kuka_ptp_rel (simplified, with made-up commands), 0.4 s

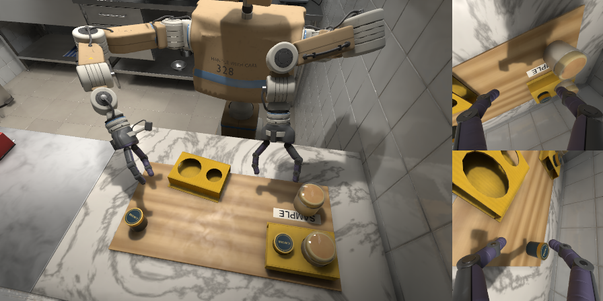R joints 105 48 -101 90 -40 9 114, 578 -215 99, 52 54 -66, 68 19 70, 73, tips 0 -45 146, 0 44 147. L joints 126 9 -112 96 -76 -1 65, 514 155 115, 53 12 -84, 25 92 30, 98, tips 0 58 146, 0 -57 147. Torso joints 444. Base. Camera 883 75 662, -61 -11 -78, -17 98 0

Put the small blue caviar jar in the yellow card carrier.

R: PTP_REL {A1 10.69, A2 -16.29, A3 -8.62, A4 -4.31, A5 -10.16, A6 -14.65, A7 -15.79}
R: GRIP(72.7)
L: PTP_REL {A1 8.71, A2 -2.72, A3 -10.07, A4 6.58, A5 1.68, A6 0.47, A7 27.07}
L: GRIP(98.2)
SET_torso({t1 -2.5})
